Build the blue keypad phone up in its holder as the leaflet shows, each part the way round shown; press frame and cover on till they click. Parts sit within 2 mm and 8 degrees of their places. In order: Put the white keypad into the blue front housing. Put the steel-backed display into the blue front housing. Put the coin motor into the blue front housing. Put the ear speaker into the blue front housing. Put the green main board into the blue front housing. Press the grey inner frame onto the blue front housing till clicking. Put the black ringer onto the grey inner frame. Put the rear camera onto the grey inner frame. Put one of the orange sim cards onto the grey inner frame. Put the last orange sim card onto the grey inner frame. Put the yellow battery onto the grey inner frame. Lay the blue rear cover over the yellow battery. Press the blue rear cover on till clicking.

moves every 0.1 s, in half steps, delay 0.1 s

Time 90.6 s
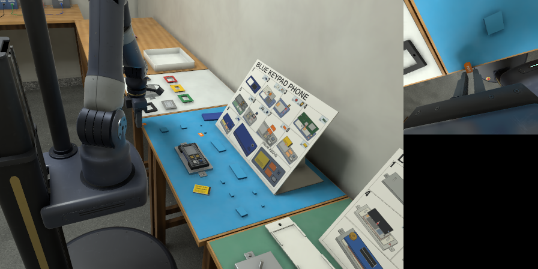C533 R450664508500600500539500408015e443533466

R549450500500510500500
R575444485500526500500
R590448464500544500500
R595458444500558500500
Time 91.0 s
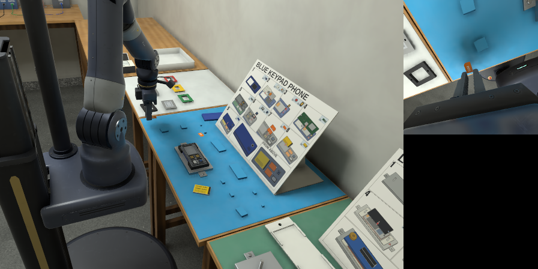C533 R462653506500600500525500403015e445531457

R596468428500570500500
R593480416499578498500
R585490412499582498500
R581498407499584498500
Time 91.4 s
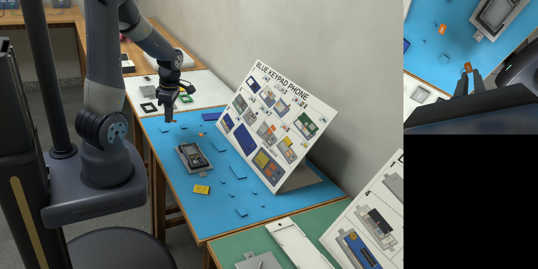C533 R482647491499600501471501404015e446529445

R579504404497584500500
R575514401497582500500
R569524403496578498500
R554536421498562497500
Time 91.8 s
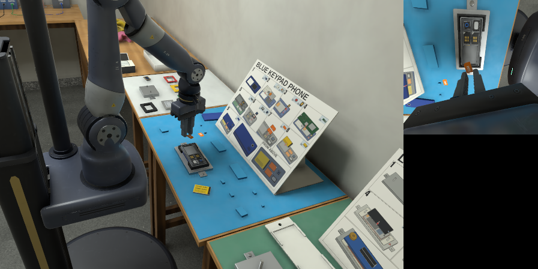C533 R499649470499600501420500439015e449529441

R536544446499540498500
R518534470497520500500
R506518488
R499506498499502498500
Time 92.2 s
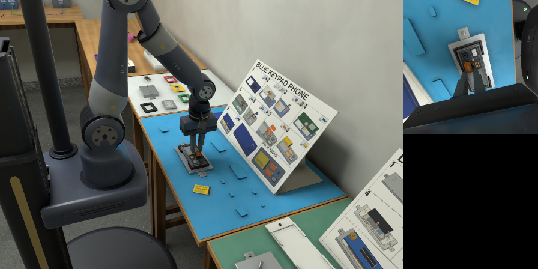C533 R506656460500600500408500462015e458530442

hold
R500500500
hold
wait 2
R500502500
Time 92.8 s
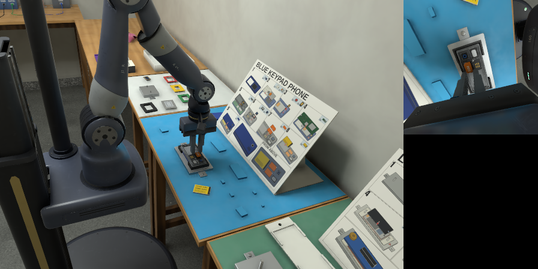C533 R505657460500600500407500462015e459531443

R498504501
R498504501
hold
hold
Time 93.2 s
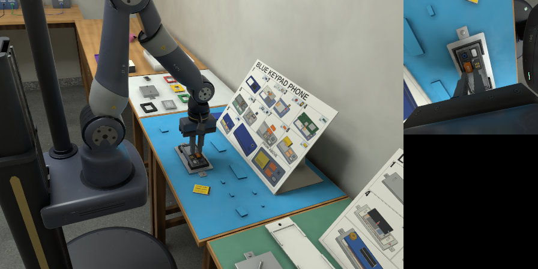C533 R505658460500600500407500462015e460531443

hold
R500500500500500500503
hold
hold
hold
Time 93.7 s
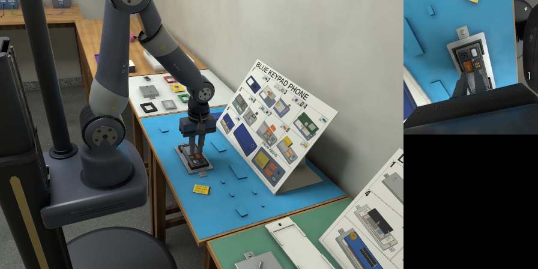C533 R505658461500600500407500462018e460531443

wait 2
R499496498
R500490500502500499500
R501472512505498497500
R501458529507496493500
R502462559512492482500
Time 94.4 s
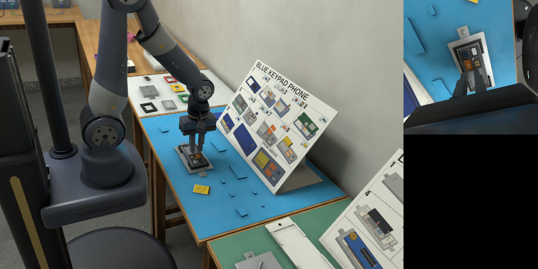C533 R505655462501600501407502462018e457530442

R504476583519488475500
R505492594523486470500
R507504595523486470490
R507514580519488475500
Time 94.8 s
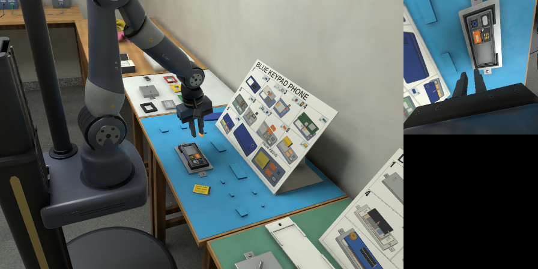C533 R506649478518597514413523456018e449529441

R507518563513492481500
R505514538509496489500
R503508515
R501504502
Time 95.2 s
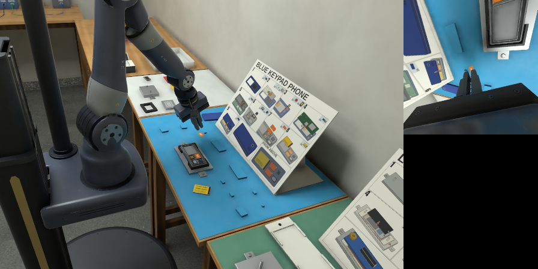C533 R508652492531592525420539454005e453530446

hold
hold
hold
hold
R500502500498500501500
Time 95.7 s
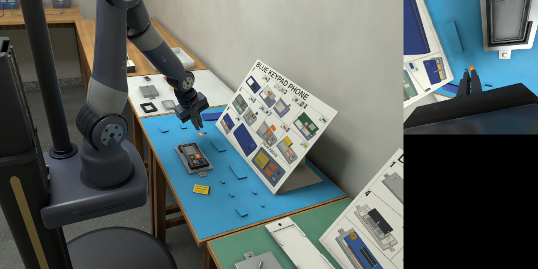C533 R508653492531591526421540454005e453530447

R501504502496500505500
R505510507487500516500
R508516511477500526500
R510526515471498535500
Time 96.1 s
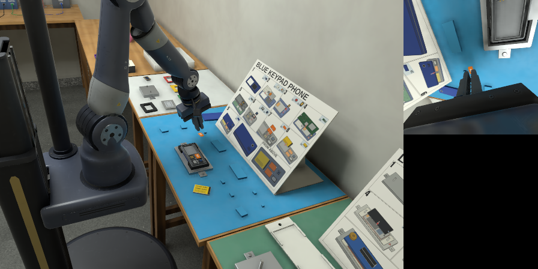C533 R509655493523595519418529452005e456531449

R510534515470498538500
R507536510478500528500
R501530504489500512500
R498520501
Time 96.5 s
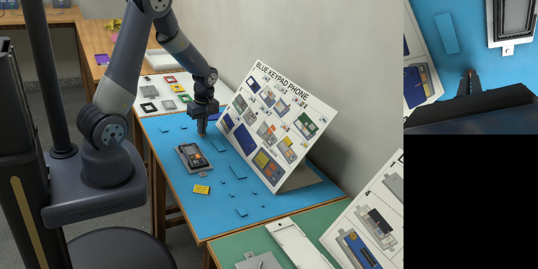C533 R511662496501600501414501448005e469537461

R500510500
R500506497
R500506497
R498506497500498500500
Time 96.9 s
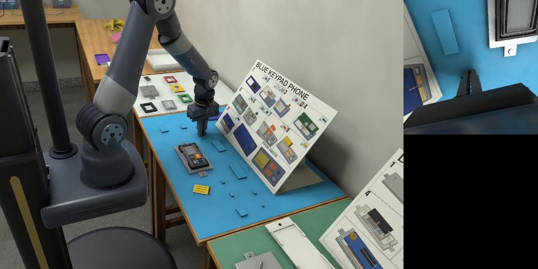C533 R511664497500600500414500448005e471539463

R497506495500494500500
R491506494500482500500
R484506491500470500500
R480506489498464501500
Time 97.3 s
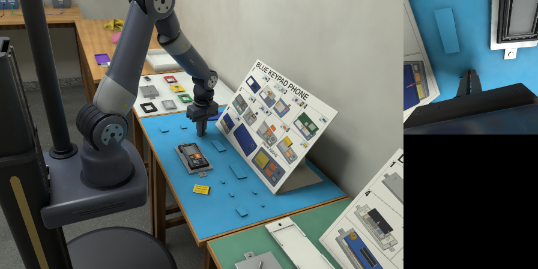C533 R510664496501600501420501440005e471539463

R479506488498460501500
R479506488500460500500
R479506488500460500500
R478506489500458503500
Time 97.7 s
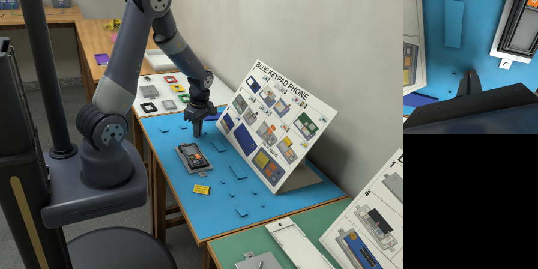C533 R506664494501600501441501419005e469537462

R478508489500458503500
R479506488500458500500
R479506488500458500500
R478506489498458501500
